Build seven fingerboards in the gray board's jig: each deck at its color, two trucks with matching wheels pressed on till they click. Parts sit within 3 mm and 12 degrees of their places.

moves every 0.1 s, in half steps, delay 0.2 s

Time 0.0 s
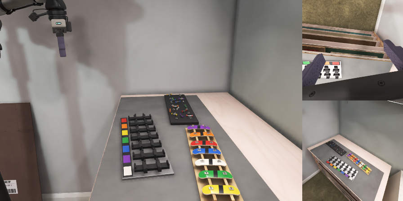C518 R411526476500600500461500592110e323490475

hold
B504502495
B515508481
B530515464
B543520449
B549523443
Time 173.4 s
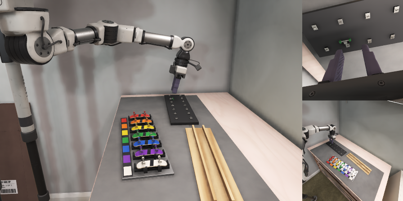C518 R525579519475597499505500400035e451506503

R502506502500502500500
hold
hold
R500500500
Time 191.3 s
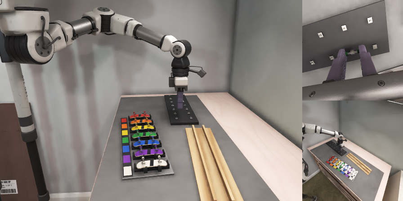C518 R525578465501600501498501400025e448491503

R436492399498490500500
R434500397498490502500
R436502399498490502500e520516493
R438504400500490502500e528530495
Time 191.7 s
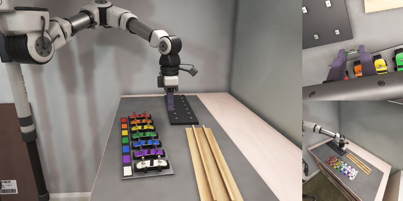C518 R513575447501600500504500400025e447486501

R440508404500490500500
R451516422500490500500
R464528443498490500500
R481530471
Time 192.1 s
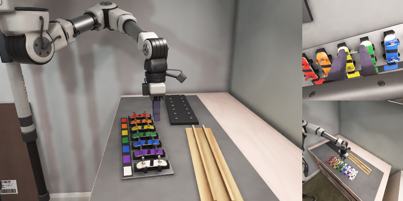C518 R501577427501600501511501401025e453488498

R494526490
R500514498500500500500
hold
hold
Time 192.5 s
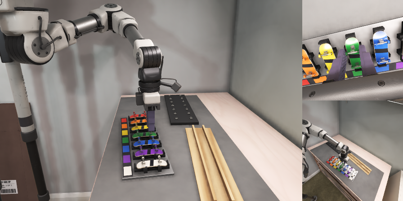C518 R497582421500600500515500401025e458491496

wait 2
R500504502500498500500
R500508502
R502510500
R502510500
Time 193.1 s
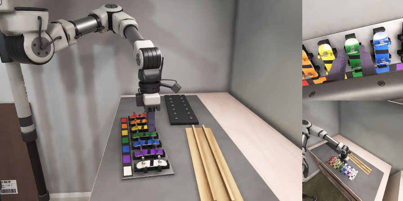C518 R497583421500600500515500401025e459491496

hold
R500502500
hold
hold
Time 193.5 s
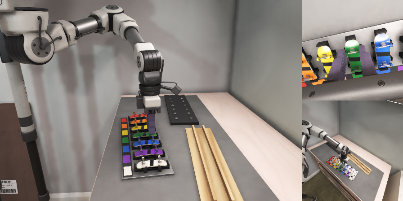C518 R497585421500600500516500401025e459492496

R500504500
R500510500
R500514500
R500518500
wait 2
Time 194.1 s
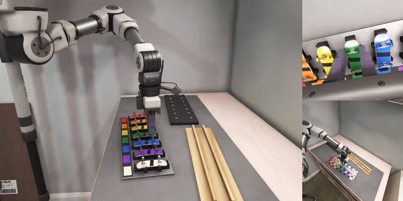C518 R497585421501600500515500401025e459492495

R500510500
R500502500500500500510
R500500500
hold
hold
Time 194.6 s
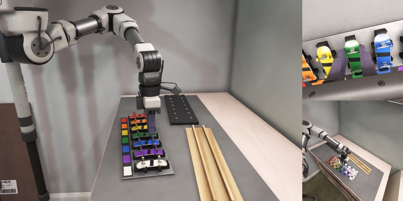C518 R497585421501600500515500401025e459492495

hold
hold
hold
R500490500
R500478502500500500540
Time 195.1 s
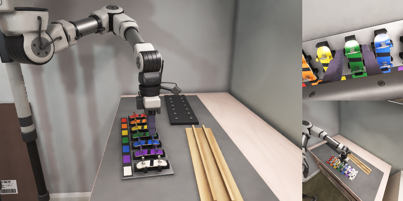C518 R497585421501600500515500401035e459492495

R504460502500500500540
R510444502500500500540
R520426501500500500540
R528414503500500500535e488482500
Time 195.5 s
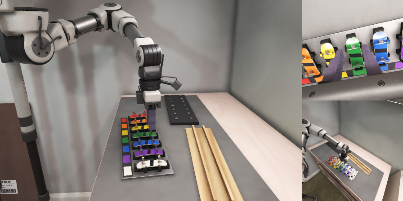C518 R498579421501600500515500401037e458490496

R528418503e492504506
R524434505e496506504
R518454503500502502500e500494498
R512470502
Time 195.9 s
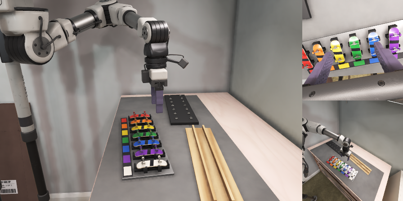C518 R503562422501600500515500401080e455486496

R508484500
hold
hold
hold
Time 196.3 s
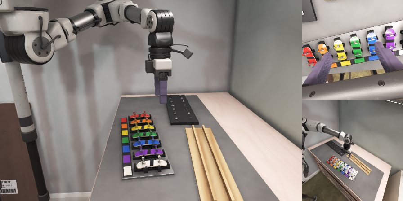C518 R506556422500600500515500401080e455484496

hold
hold
hold
hold
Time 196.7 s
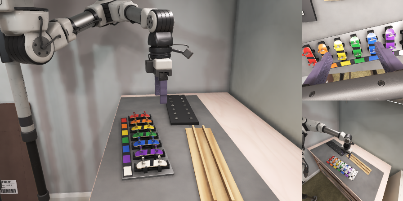C518 R506556422500600500515500401080e455484496

hold
hold
hold
hold
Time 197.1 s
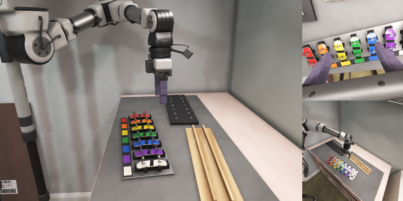C518 R506557422500600500515500401080e455484496

done
